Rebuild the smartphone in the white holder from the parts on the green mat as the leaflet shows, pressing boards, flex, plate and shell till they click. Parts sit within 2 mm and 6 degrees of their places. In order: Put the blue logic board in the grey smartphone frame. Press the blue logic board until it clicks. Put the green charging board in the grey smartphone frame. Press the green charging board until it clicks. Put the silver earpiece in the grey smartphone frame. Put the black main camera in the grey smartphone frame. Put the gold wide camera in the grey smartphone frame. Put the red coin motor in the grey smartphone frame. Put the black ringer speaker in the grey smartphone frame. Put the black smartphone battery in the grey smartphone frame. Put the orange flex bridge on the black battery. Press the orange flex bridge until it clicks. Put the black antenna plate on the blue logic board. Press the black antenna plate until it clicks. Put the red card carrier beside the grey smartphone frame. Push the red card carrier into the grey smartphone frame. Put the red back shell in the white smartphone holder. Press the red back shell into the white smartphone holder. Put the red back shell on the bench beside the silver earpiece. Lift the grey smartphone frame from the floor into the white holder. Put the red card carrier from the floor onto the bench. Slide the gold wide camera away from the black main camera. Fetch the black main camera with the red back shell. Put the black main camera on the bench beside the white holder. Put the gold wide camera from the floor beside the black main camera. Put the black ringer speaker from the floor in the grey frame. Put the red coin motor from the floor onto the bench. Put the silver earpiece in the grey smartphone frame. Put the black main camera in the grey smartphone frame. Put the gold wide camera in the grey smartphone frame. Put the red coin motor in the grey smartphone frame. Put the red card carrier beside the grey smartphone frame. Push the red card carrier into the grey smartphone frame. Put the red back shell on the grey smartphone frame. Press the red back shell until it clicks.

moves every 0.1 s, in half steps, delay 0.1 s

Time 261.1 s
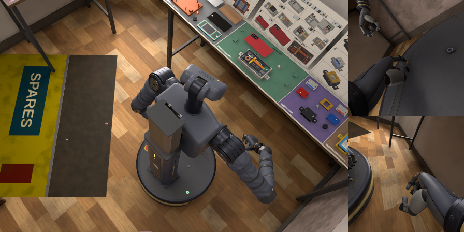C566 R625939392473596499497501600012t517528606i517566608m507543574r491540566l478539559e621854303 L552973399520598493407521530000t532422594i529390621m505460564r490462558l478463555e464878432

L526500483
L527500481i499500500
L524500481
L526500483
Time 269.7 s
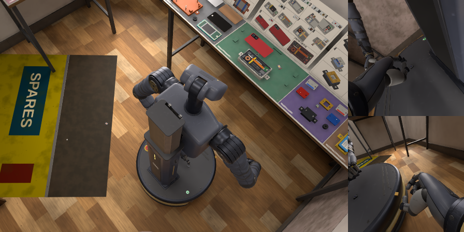C566 R598965380423564497495498600010t517529606i518565608m507543575r490540566l479539560e606874325 L532964381514598485433520572000t532422594i529390621m505460564r490462558l478463555e466875453

hold
hold
hold
R485510502501498490500
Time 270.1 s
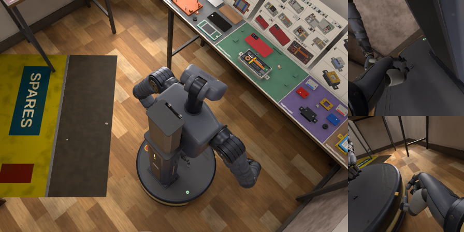C566 R598965380423564497495498600010t517529606i518565608m507543575r490540566l479539560e606874325 L532964381514598485433520572000t532422594i529390621m505460564r490462558l478463555e466875453

R468520506502496480500
R459524507501494477500
R464522508502496480500
R472518505501498487500
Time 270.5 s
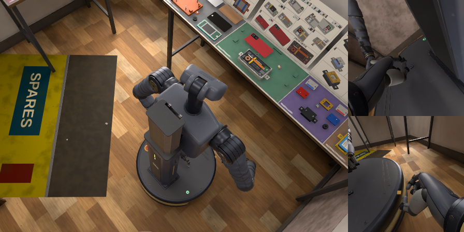C566 R592970381432574495491498600010t517529606i518565608m507543575r490540566l479539560e603875321 L532964381514598485433520572000t532422594i529390621m505460564r490462558l478463555e466875453

R482514500501500493500
R490512499500500497500
R493508499
hold
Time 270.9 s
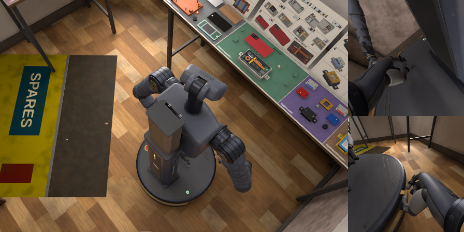C566 R589973382436577495491499600010t517529606i518565608m507543575r490540566l479539560e601876320 L532964381514598485433520572000t532422594i529390621m505460564r490462558l478463555e466875453

R497502500
hold
R500500500
hold
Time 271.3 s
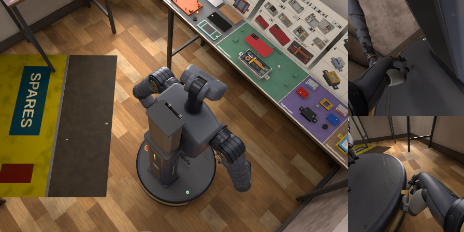C566 R588973382436577495491499600010t517529606i518565608m507543575r490540566l479539560e600876320 L532964381514598485433520572000t532422594i529390621m505460564r490462558l478463555e466875453

hold
hold
hold
hold
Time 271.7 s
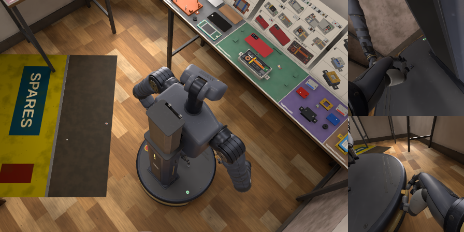C566 R589973382436577495491499600010t517529606i518565608m507543575r490540566l479539560e600876320 L532964381514598485433520572000t532422594i529390621m505460564r490462558l478463555e466875453

hold
hold
hold
hold
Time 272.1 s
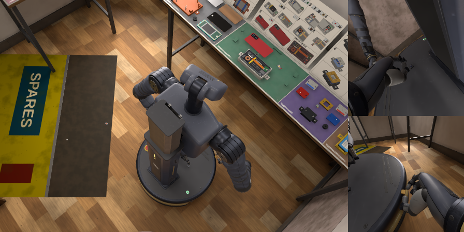C566 R589973382436577495491499600010t517529606i518565608m507543575r490540566l479539560e600876320 L532964381514598485433520572000t532422594i529390621m505460564r490462558l478463555e466875453

hold
hold
hold
hold
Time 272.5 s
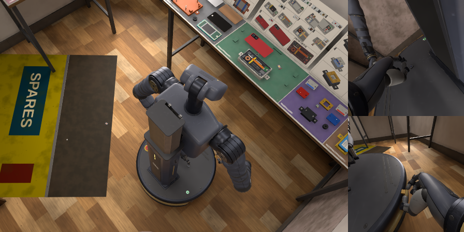C566 R589973382436577495491499600010t517529606i518565608m507543575r490540566l479539560e600876320 L532964381514598485433520572000t532422594i529390621m505460564r490462558l478463555e466875453

hold
hold
hold
hold
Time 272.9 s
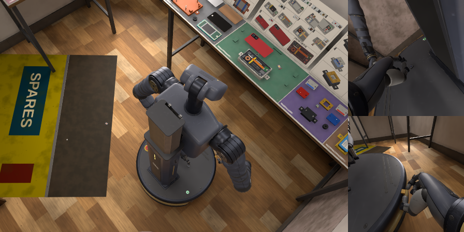C566 R589973382436577495491499600010t517529606i518565608m507543575r490540566l479539560e600876320 L532964381514598485433520572000t532422594i529390621m505460564r490462558l478463555e466875453

hold
hold
hold
hold
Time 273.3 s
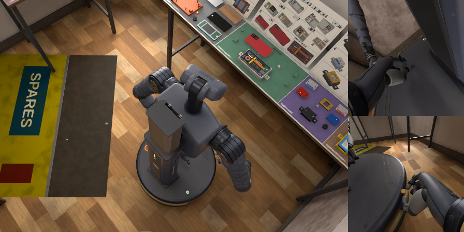C566 R589973382436577495491499600010t517529606i518565608m507543575r490540566l479539560e600876320 L532964381514598485433520572000t532422594i529390621m505460564r490462558l478463555e466875453

hold
hold
hold
hold
